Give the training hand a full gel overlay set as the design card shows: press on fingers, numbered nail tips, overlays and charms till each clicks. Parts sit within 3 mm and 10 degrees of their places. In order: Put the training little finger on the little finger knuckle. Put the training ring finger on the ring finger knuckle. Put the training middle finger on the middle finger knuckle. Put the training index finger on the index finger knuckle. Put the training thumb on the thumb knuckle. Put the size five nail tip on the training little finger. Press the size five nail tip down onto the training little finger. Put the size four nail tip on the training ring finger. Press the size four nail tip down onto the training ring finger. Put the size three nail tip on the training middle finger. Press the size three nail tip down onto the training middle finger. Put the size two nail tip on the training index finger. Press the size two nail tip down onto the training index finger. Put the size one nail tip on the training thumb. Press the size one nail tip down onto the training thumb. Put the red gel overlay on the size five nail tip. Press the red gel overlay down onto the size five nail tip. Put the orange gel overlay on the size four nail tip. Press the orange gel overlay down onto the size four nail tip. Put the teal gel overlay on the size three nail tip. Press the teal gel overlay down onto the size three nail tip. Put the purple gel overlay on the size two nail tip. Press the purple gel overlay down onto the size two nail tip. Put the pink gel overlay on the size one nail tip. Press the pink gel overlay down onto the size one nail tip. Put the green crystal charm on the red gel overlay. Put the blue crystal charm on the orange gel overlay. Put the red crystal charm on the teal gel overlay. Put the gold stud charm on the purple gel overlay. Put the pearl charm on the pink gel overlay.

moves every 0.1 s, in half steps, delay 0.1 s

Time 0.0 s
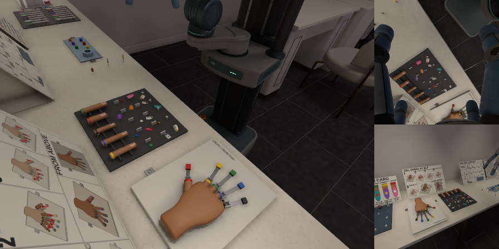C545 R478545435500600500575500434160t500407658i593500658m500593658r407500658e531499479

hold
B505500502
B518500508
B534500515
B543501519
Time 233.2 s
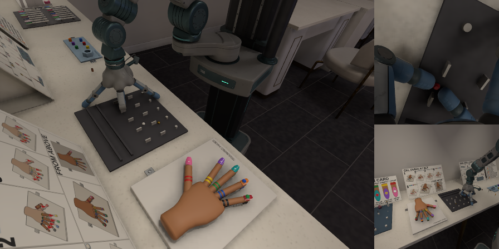C545 R452628399502600501527500404013t500484627i626500636m500516627r373500635e482507432

Rt500505500i498500502m500495500r503500503
hold
Rt500505500m500495500
Rt500505500m500495500
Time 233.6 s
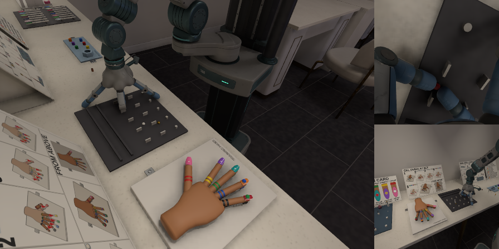C545 R452628399502600501527500404007t500487628i626500636m500513628r373500635e482507432

Rt500501500m500499500
Rt500501499i497500503m500498498r504500503
Rt500501497i494500506m500497496r507500507
Rt500501498i493500507r506500506
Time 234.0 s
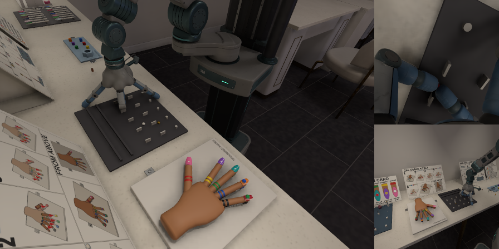C545 R452628399502600501527500404003t500489628i626500636m500511628r373500636e482507432

Rt500502498m500496497
Ri493500507r507500506
R500492500r507500507
R500472500
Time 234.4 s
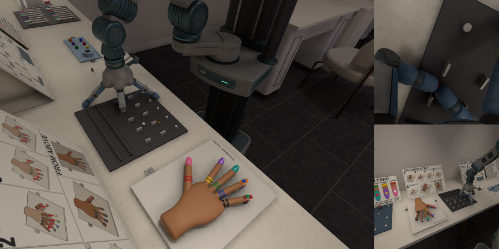C545 R452628399502600501527500404002t500489627i625500638m500511627r374500636e482507432

R501448498i492500506
R506426494i492500506r507500505
R525416481500506500500t500502499i494500505r507500506
R551420460500512500500i493500505r507500505
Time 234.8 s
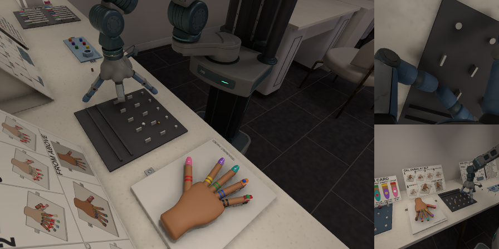C545 R452618399503600501527500404002t500489627i615500645m500511628r382500643e487503436

R575432442500516500500i493500504r507500505
R590448430501516498500i497500502
R595462426501518498500i496500502r505500503
R597470423500520500500i495500503
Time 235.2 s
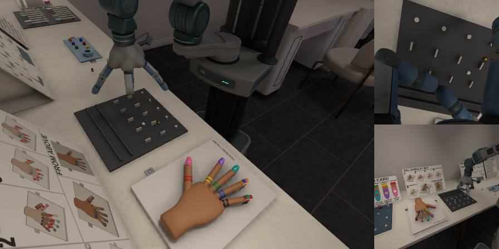C545 R466603388502600500517500401002t500489628i608500650m500511628r390500649e499499438

R600478422500520500500i496500502r503500502
R600484422500520500500i496500502r503500502e528500461
R600488422500520500500
R600492422500520500500
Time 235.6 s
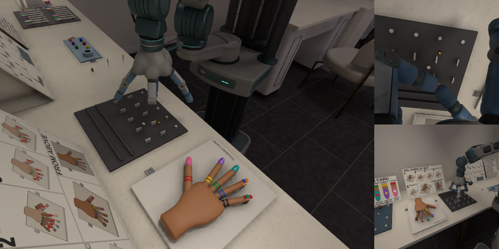C545 R487598372502600500502500400002t500489628i604500653m500511628r394500652e507499432

R601496421500520500500
R601500421500520500500
R600504422500518500500
R600508422498518499500
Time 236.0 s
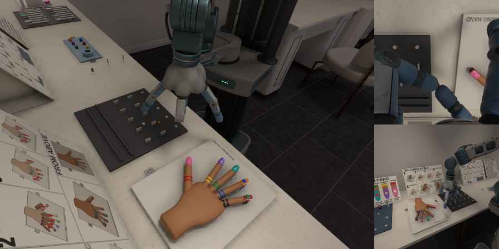C545 R508597355501600501487501401002t500489628i603500653m500511628r395500653e515500419

R599512424498520499500
R598518426499520502500
R593526430499518502500
R582534435497516501500
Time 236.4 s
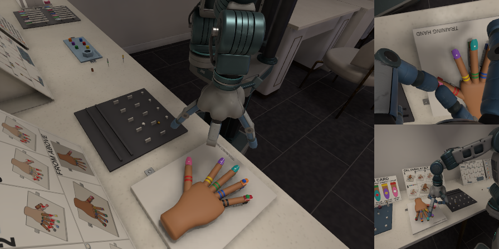C545 R528600339500600501473501404002t500489628i603500653m500511628r395500653e525503404

R561542452498512499500
R536550471498508499500
R516550487
R502540497
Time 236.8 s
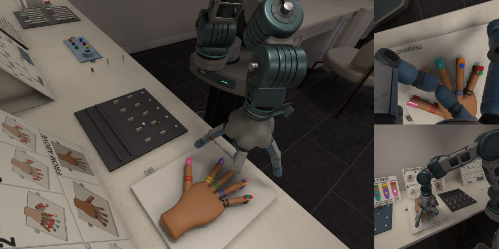C545 R542608329500600501464501407002t500489628i603500653m500511628r395500653e534509391

R500526500
R499512502i501500499m500498498r499500499
Ri504500498r497500498
Ri506500497r496500497
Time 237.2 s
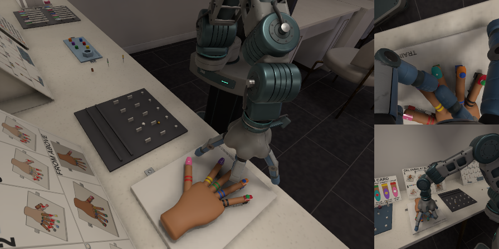C545 R543614328500600500464500407002t500489628i603500653m500511628r395500653e534510388

Ri506500497r496500497
R500502500i504500497m500497497r497500498
R500510500t500503498i498500501m500495496r502500501
R502520501i495500503r506500504
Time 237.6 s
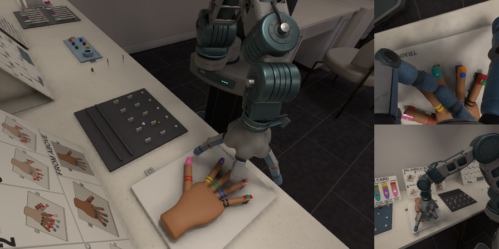C545 R542615328500600500464500407002t500489627i609500650m500511628r391500650e534510389

R502522501i493500504r507500504
R500520500i493500504r507500504
R500516500
R500516500i495500502r505500502
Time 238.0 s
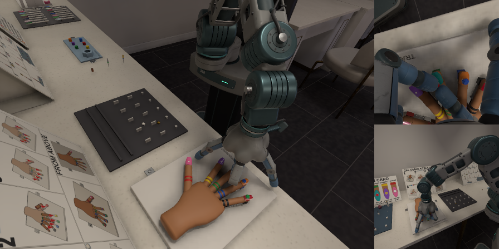C545 R543619328500600500464500407002t500490628i603500653m500511628r397500653e534512387

R500516500
R499516502t500503497i497500501
R499516502m500494495
Rt500504497m500493494
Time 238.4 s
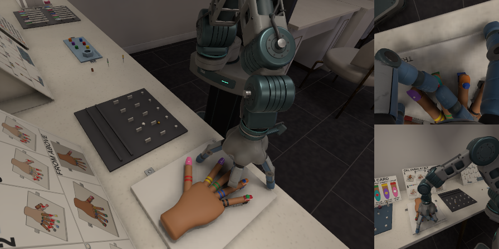C545 R543621328500600499464500407002t500490627i598500655m500511627r400500654e535513386

Rm500492494
Rt500505497m500491494
Rt500506496m500490493
R498510503t500503498i499500500m500495496r501500501
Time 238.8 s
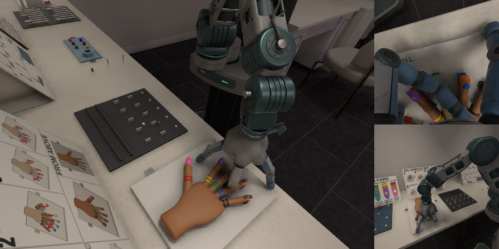C545 R543621328500600499464499407002t500490626i598500655m500511627r400500654e535513386

R498504503t500500499i501500500m500500499r499500500
R495490504t500498500i500500501m500502500r500500499
R490472508t500495500i500500501m500505500r500500499
R475462519500494500500i499500500m500504500r500500499
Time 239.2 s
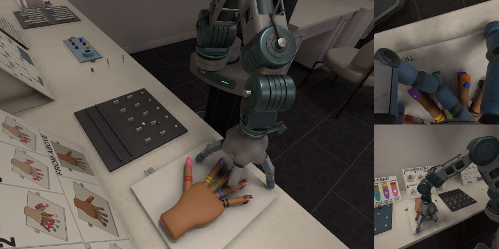C545 R542619328500600500464500407004t500489626i599500655m500512627r400500654e535512386

R452466540500488500500i510500494r491500496
R427478559502482501500t500498501i514500491r484500491
R408484573502478501500i515500491m500501501r485500491
R402490581501476503500i513500491r487500491
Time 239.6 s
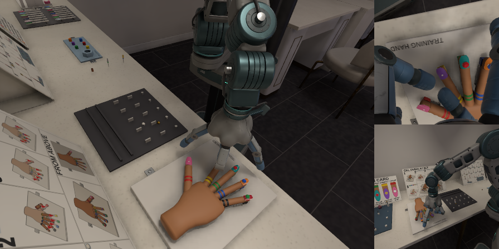C545 R531613338500600500474500404012t500484627i608500650m500516627r390500649e529507395

R398494584501474503500i510500493r490500493
R398500584502474501500i509500493r492500494
R400504582502476501500i507500494r495500496
R405508578502476501500
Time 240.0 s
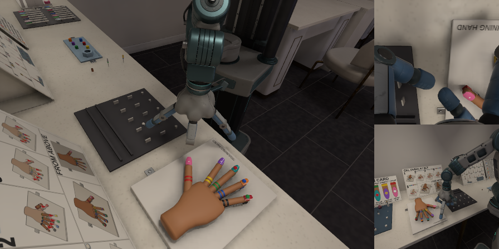C545 R510612355499600499492499400013t500484627i621500641m500516627r378500640e517502410

R412512574502478504500
R423516564501482503500r499500499
R437518552501486503500
R453520538502490501500
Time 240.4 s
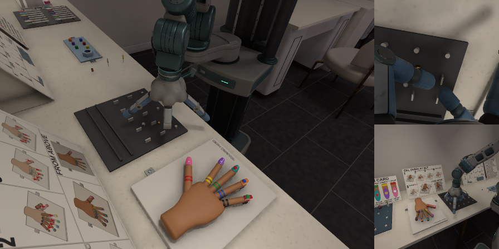C545 R492615370498600499507499400013t500484627i624500638m500516627r376500639e509501420

R471524522502492501500
R485520512
hold
hold
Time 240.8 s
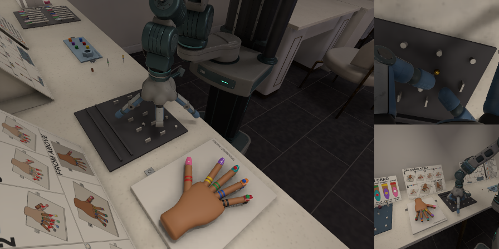C545 R487619374497600500512500401013t500484627i624500638m500516627r376500638e505501421

hold
R500500500
R500502500
R500514500500494500500
R500528500500490500500
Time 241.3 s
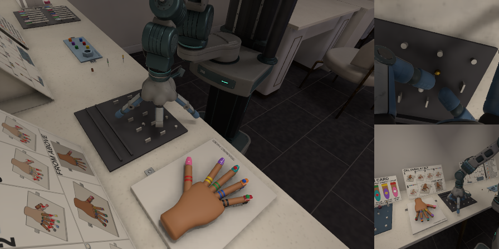C545 R487620374497600500512500401013t500484627i624500638m500516627r376500638e505502421

R500534500500492500500
R500530500
R500522500
R500516500
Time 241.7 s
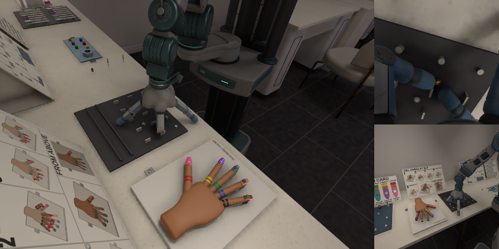C545 R487626374497600500517500401013t500484627i624500638m500516627r376500638e503504416

R500512500r499500499
R500510500i499500502r499500499
hold
hold
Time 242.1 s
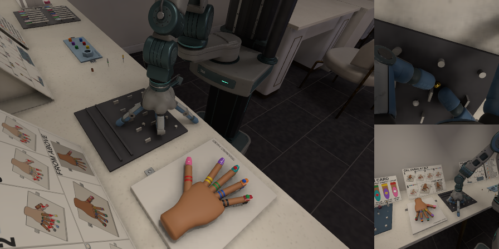C545 R487627374497600500517500401013t500484627i626500636m500516627r374500636e503504415

Rt500505500i498500502m500495500r502500502
hold
Rt500505500m500495500
Rt500505500m500495500
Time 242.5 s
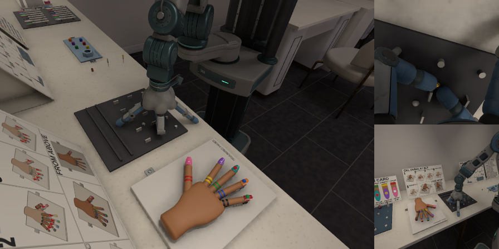C545 R487627374497600499517500401005t500488627i626500636m500512628r374500636e503504415

Rt500505500m500495500
Rt500501500m500499500
R500508500t500501498i497500503m500497497r503500503
Rt500502497i494500506m500496496r506500506
Ri493500507r507500507
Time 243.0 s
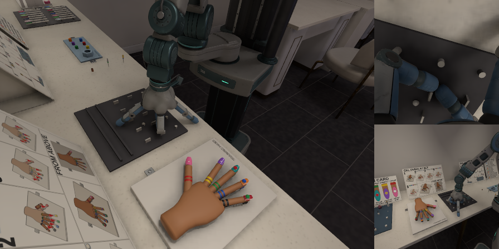C545 R487627374497600499517500401002t500490628i626500636m500511628r374500637e503504415

hold
R500504500
R500484500
R503462499
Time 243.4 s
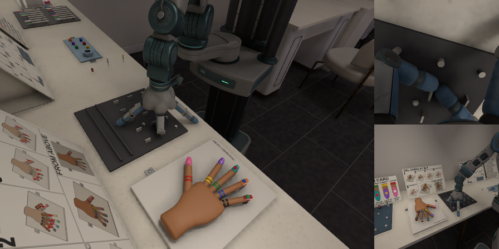C545 R487627374497600499517500401002t500490628i625500637m500511628r375500637e503504415

R515440488500504500500i492500506r508500506e516484542
R531430472500508500500i492500506r508500506
R555438450501516498500
R580450431501522498500i493500505r507500505
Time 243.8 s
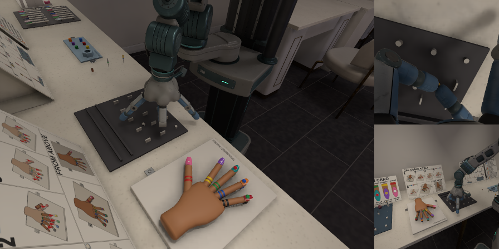C545 R490616372497600499514500401002t500490628i615500645m500511628r385500645e506501422

R595466419501526498500i493500505r507500505
R597478416499526497500
R595490415499526497500
R594496416499526497500
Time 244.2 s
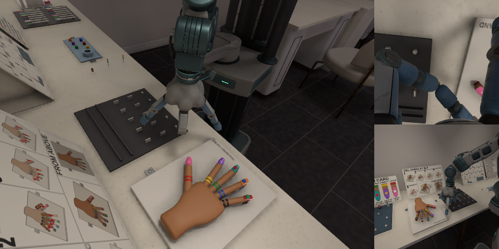C545 R508608356498600500496500400002t500490628i608500651m500511628r392500651e515501414

R590502423499524497500i501500499
R582508432499522497500r499500499
R565516445498518499500
R551522457498512499500i498500501
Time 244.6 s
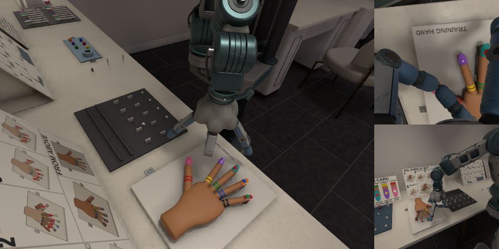C545 R526608340499600501478501402002t500490628i607500651m500511628r393500652e525505400

R528526476498506499500i497500502r502500501
R512526489498504499500
R502518497t500502498i497500501m500496496r503500502
hold
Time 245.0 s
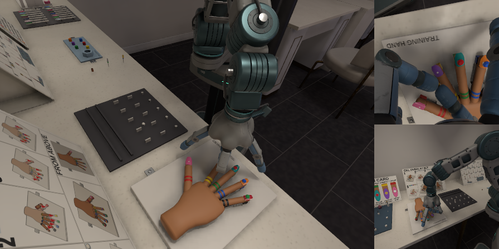C545 R534614333500600501472501404002t500490628i605500652m500511628r394500652e529508393

hold
Ri499500501
hold
R499506502t500504496i501500500m500494494r499500499
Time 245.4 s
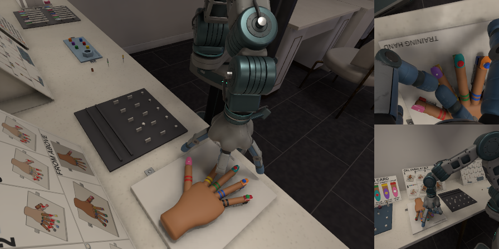C545 R534614333500600500472500404002t500490628i603500653m500511628r396500653e529509393

R499514502t500505494i499500500m500491491
R499520502t500506494m500490490r501500500
R500522500i497500501r504500502
R500520500i496500502r505500503
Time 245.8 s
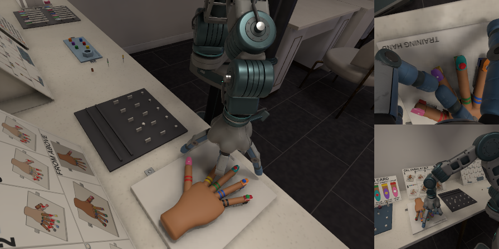C545 R533617334500600500472500404002t500490627i602500653m500511628r395500652e529509392

R500516500i496500502r506500503
R500514500
R500516500
R500518500
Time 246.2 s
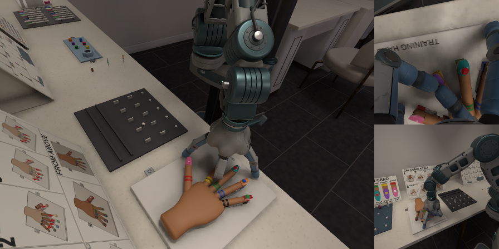C545 R533620333500600500472500404002t500490627i599500655m500511628r401500655e529510390

hold
hold
R500508500t500505497m500492494
R499498502t500502499m500497498r501500500
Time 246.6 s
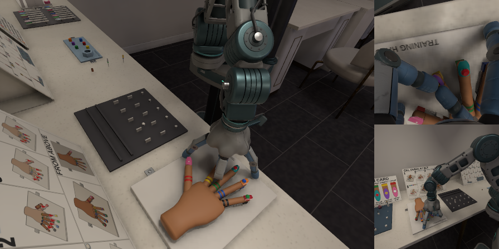C545 R534621333500600500472500404002t500490626i598500655m500511627r401500655e529511390

R495482504t500499500i501500500m500501500r501500500
R487466508500504500500t500496500i501500500m500503500r499500500
R462462525500512500500t500495500i502500499m500505500r498500499
R436470542500520500500t500495500i513500493r488500493
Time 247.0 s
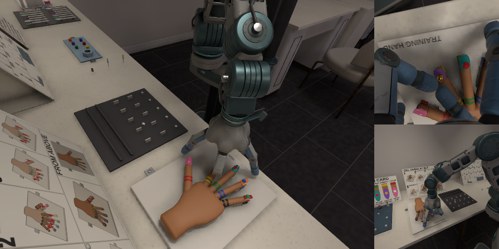C545 R532616335500600500470500405006t500488626i599500655m500512627r401500655e528509392

R413480555502526501500t500497501i515500491r485500491
R400486563502532501500i514500491r485500491
R392494568502534501500i509500493m500501500r488500492
R391498569502534501500i506500495r489500491
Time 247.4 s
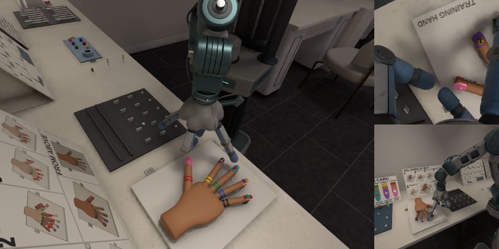C545 R513612347499600500451500413013t500484627i614500647m500516627r386500646e520504403

R393502570502534501500i507500494
R395506567503534502500i507500494r495500495
R403512563503530502500r497500498
R413516558502526501500
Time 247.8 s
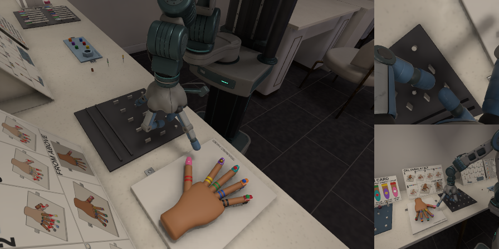C545 R491613361499600501432500427013t500484627i622500640m500516627r377500639e510502412

R427518548502522501500
R442520536502518501500i501500499
R463522523501512503500
R478522514501508503500
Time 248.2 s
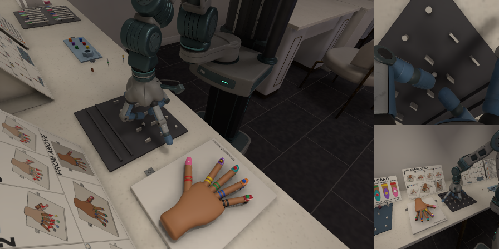C545 R477617370499600502422501438014t500484627i624500638m500516627r376500638e503503416

R490514508
hold
hold
hold
hold
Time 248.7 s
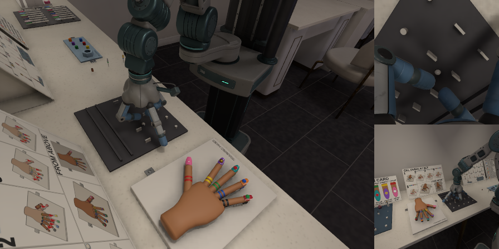C545 R475619372498600503420500440014t500484627i624500638m500516627r376500638e501504415

R501516498
R501530498
R501534498
R500528500
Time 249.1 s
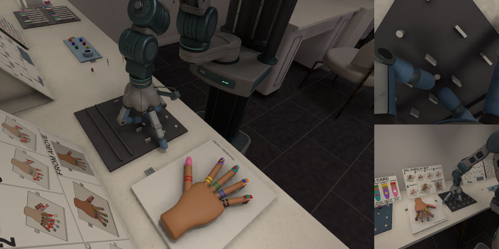C545 R475623371498600503420500440014t500484627i624500638m500516627r376500638e500505413

R500520500
R500516500
R500510500
R500510500
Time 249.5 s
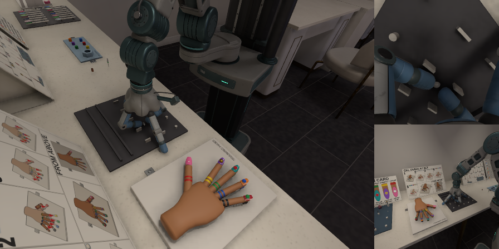C545 R475627371498600503420500440014t500484627i625500637m500516627r375500637e499506410

hold
Rr501500501
R499508502i498500502
hold
Ri497500503r502500502
Rt500505500i498500502m500495500
hold
